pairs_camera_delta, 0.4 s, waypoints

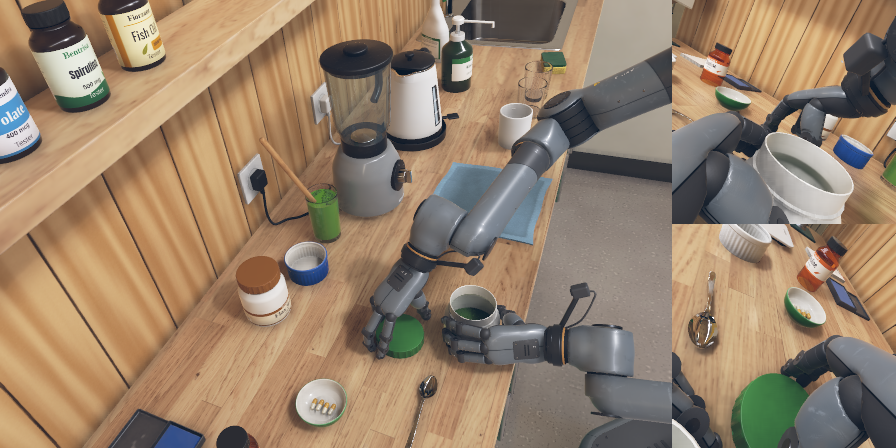R 118 194 972, 12 75 65, -81 45 -37, 96, tips 17 -13 122, 29 105 124, 6 107 125, -13 40 67. L 238 169 952, -43 -18 89, 89 -26 37, 86, tips 17 10 122, 28 -92 126, 6 -93 126, -17 -91 121. Camera 1721, -11 -75 -65

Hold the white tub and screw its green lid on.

R: position x=+0 y=+2 z=+2 thumb thumb_x=+0 thumb_y=+0 thumb_z=+0 index index_x=+0 index_y=-1 index_z=+0 middle middle_x=+0 middle_y=-1 middle_z=+0 ring ring_x=+0 ring_y=+0 ring_z=-1 | L: position x=+0 y=+1 z=+1 rotation rx=+0.0 ry=+0.3 rz=-0.3 grip=-15 thumb thumb_x=+1 thumb_y=-43 thumb_z=+3 index index_x=-2 index_y=+23 index_z=-1 middle middle_x=+0 middle_y=+27 middle_z=-5 ring ring_x=+1 ring_y=+5 ring_z=+0
